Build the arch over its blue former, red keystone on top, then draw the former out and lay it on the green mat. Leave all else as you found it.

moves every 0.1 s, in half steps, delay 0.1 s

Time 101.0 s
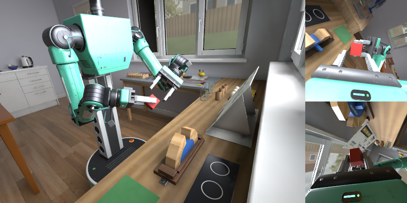C522 R500552379595526520469552580042e397584431 L503547387444542429428433516062e520567507

hold
hold
L492502490499500502500
L485508479500502504500
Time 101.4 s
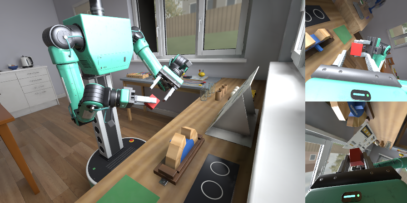C522 R500552379595526520469552580042e397584431 L503547386444542429428432517062e520567507

L475514468
L470518465
L473516472
L481510481
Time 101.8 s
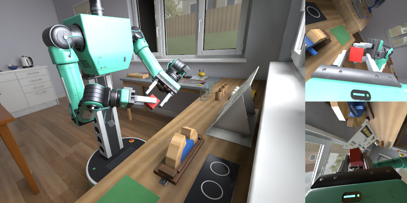C522 R500552378595526520469552580042e397584431 L498551379443541429430431517062e517567501

L491504492
hold
hold
L499498502500500500460
L499498502500500500460
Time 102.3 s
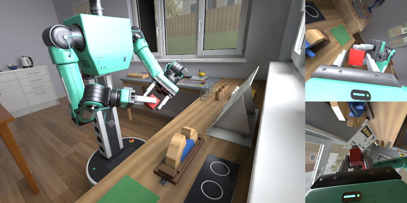C522 R500552379595526520469552580042e397584431 L497552377443541429430431517062e516567500

L499498502500500500460
L499498502500500500460
R499498502500500500518
hold
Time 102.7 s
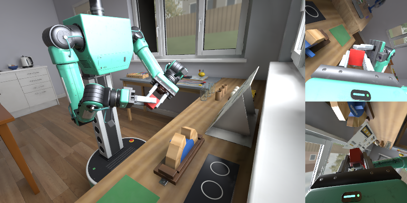C522 R500552379595526520469551580050e397584431 L497552377443541429430431517039e516567500

hold
hold
R497498501 L500496504
R482494499 L505494508
R464488497498500499500 L512490512
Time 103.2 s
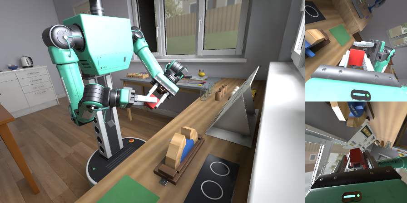C522 R498552378595526520469551580060e396584431 L497551378443541429430431517039e516567501

R446486493493498500500 L518482520
R440486491486496503484e460498478 L525476525498500499500e513496510
R465498495477492507500e473498472 L531480521501504494500e521488504
R497510501469490509500e485498467 L531488514505508489500
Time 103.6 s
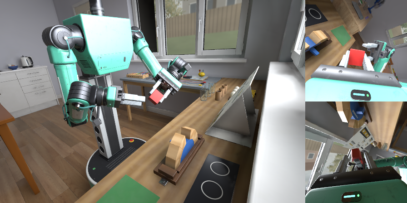C522 R488550376593530520466559573044e388584427 L502547382443543430428433518039e520565503

R512516503465490511500e490496466 L525496501506512483500
R513516506465490511500e492496467 L516504493507514481500
R511516505466488510500e493496470 L511508490507514481500
R510516503464488509500e493496470 L511508490507512481500
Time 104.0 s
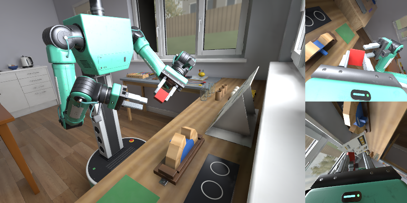C522 R491554377589543517455572553044e386583420 L507548381443554438422441522039e527559498

R510514503464490509500e493494470 L511508490507512481500
R511514505466490510500e494494471 L512508491507512481500
R512516503465490511500e497494470 L513508489507514481500
R512516503465490511500 L513508489507514481500
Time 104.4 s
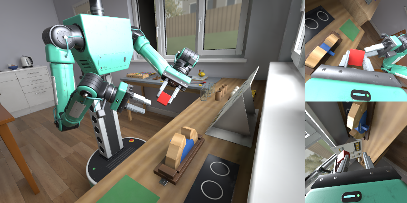C522 R494557377584553511446579528044e384582414 L510550378446565447416452527039e531552492

R511516505466490510500 L512510491507512481500
R511518505466490510500 L513512489505512480500
R512518503464488509500e497494477 L513512489505514480500
R511518502464488509500e501494479 L513512489507512481500
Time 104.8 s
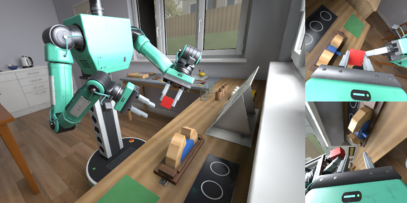C522 R496561377579561503439579505044e383581409 L512553375451574455413462532039e533547488

R511520502466490510500 L512514491507512481500
R512520503466490510500 L514516492507512481500
R512520503465490511500 L515516490507514481500
R511520502466490510500 L513516489507514481500
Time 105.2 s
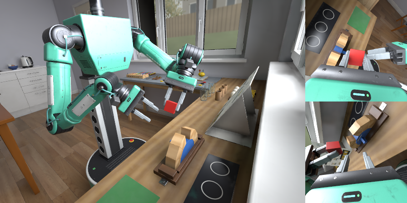C522 R499567377574567491433571476044e382579403 L516557372459584465412474540039e535539481

R511522502466490510500e500496488 L513518489507512481500
R511524502464490509500e502496492 L515520490507512481500
R512522503464490509500e503496490 L515520490507514481500
R513524501466490510500e504496486 L515520490505514480500
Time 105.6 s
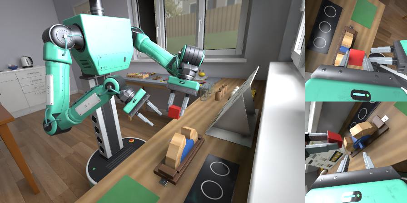C522 R502572377570568479431556454044e382578401 L519562370469591474414484548039e535533475

R513524501466488510500e505496489 L516520489505512480500
R512524503465488511500 L515522490507512481500
R512524503465490511500 L515520490506512483500
R513524501464490509500 L515518490506512483500
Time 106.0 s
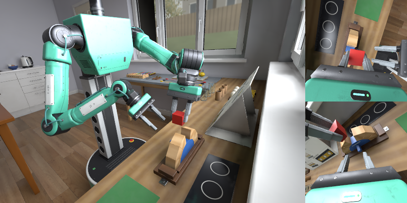C522 R505578377567566466432535435044e382577398 L523568367480596481417493555039e533528469

R512524503464490509500 L512514491505510484500
R512524503466490510500 L510512495503508488500
R512522503469490509500 L507508497503506490500
R511520502470490507500e505500499 L505504499501504494500
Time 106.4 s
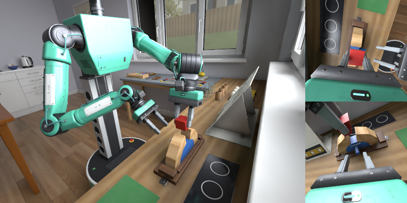C522 R508583377565562456435515425044e382577397 L525571365488598485420499560039e532526466

R508514502477492507500
R505508503485496505500
R503502502492498502500 L500496504500500500500
hold
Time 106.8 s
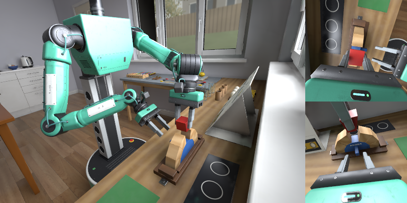C522 R509586377565557450439500421044e383577397 L525571365490598486421500561039e531525465

L499498502
hold
L499500502
L499512502
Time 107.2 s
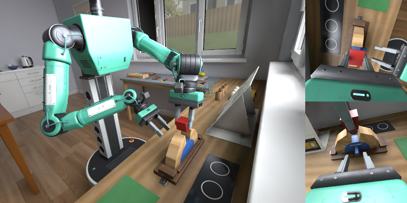C522 R509586377565557450439500421044e383577397 L525571364490598486421500561039e531525465

L499528502497500501500
L499542502
L501546503497498501500
L498536503
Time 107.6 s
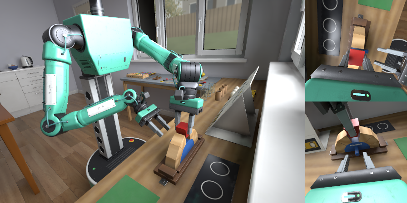C522 R509586377565557450439500421044e383577397 L525579364489598485421501561039e530527466

L498522503498500499515
hold
L501502503
hold
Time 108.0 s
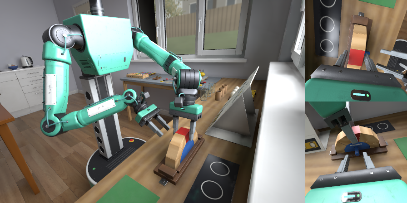C522 R509586377565557450439500421044e383577397 L525583364490598484421501561054e529530466

L501494503
R499498502 L501482505
R497500501498498499500 L502468508
L506448513e512490503
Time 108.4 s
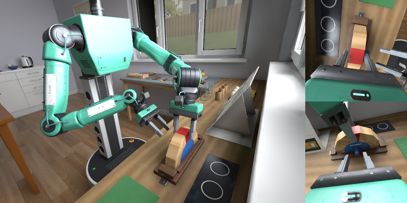C522 R509586377565557450439500420044e383577396 L526580365489598484421501561054e531529467

L514432520
L527434537
R501498503 L541446555
L550462568
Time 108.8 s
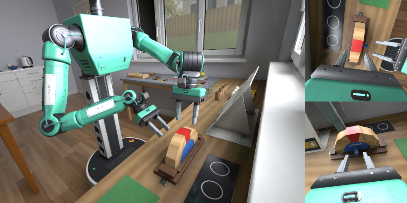C522 R509586376566557450440500420044e382576396 L531567372490598484421502561054e538526474

L553470570
L550478568502500501500e537504555
L545480560e529504548
L533486546
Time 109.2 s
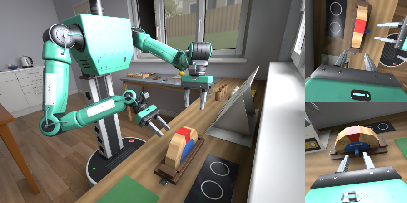C522 R509586377566557450440500420044e382576396 L541562385489598484421501561054e546527484

L522490530
L510494515
hold
hold
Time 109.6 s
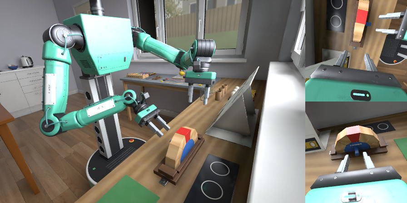C522 R509586377566557450440499420044e382576396 L545561390489598484421501561054e549527490

R509512494
R519528484502502501500
R532538475
R538542469500502500500
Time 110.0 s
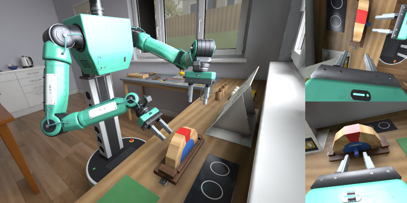C522 R514592373565557450439500421044e386577396 L545561390489598484421501561054e549527490

R532534475500502500500
R521520485
R510506495
hold
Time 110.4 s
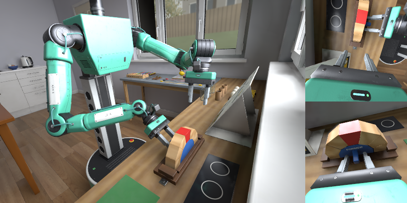C522 R519597369564557449438500421044e390577395 L545561390489598484421501561054e549527490

hold
R497498501500500500460
R497498501500500500460
R499498502500500500460
R499498502500500500479
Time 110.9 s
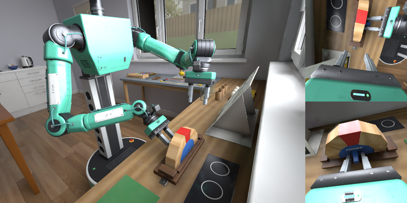C522 R519597369564557449438500421015e390576395 L545561390489598484421501561054e549527490

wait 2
R498498503
R490498508e497504510
R483498513
R477498519
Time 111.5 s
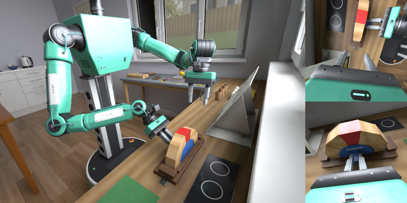C522 R518597370564557449438500421015e389577397 L545561390489598484421501561054e549527490

R476498520
R475498522
R473498521
R471498525
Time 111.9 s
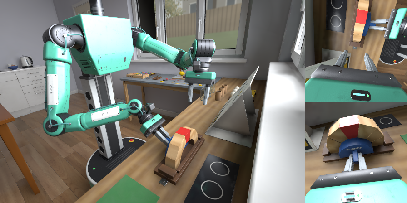C522 R512597374564557449438500421015e383577398 L545561390489598484421501561054e549527490

R471492525
R467466524
R458444519e473496502
R437452497500504500500
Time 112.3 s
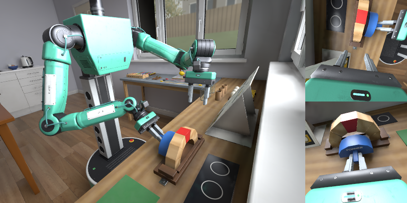C522 R505593379564558450438500421015e377577399 L545561390489598484421501561054e549527490

R418470469500508500500
R410488452498510499500
R410500440498512499500e416464484
R416504430500512500500e424460482
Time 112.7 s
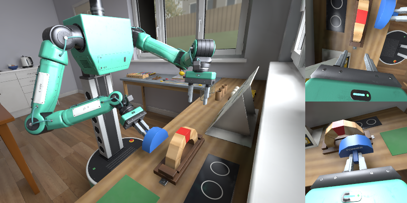C522 R487588371561558446434500425015e359570395 L545561390489598484421501561054e549527490

R427504423500512500500
R444506412498512499500
R456506403497512501500
R471504398499510502500e488472462
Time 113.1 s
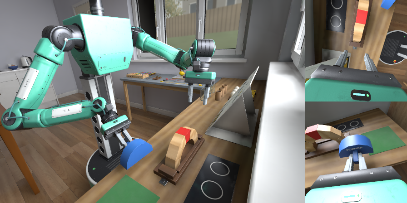C522 R473590352556558441427500431015e348561388 L545561390489598484421501561054e549527490

R482502395500510500500e501480463
R486502400498510499500e509482466
R490500409498510499500e511484470
R492500432e512490477
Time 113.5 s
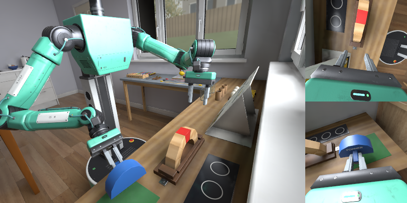C522 R469591330552558437422500437015e349556381 L545561390489598484421501561054e549527490

R495498455500504500500e509496485
R498498480e507500492
R499496497e504500498
Re503502499
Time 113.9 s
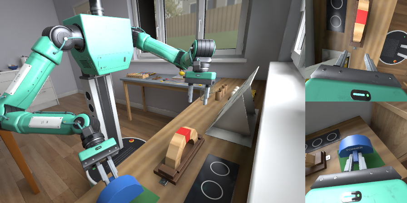C522 R468591321550558436421501439015e349555379 L545561390489598484421501561054e549527490

R500496504498500499500
hold
hold
hold
